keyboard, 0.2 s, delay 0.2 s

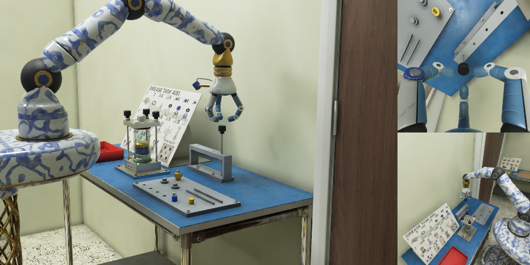R 78 282 1697, 0 100 1, 73 0 68, 37, tips 0 -26 132, 23 13 132, -22 14 132. Base. Camera 472, 0 19 98, 100 0 0

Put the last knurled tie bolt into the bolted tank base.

> d1 f7 x1
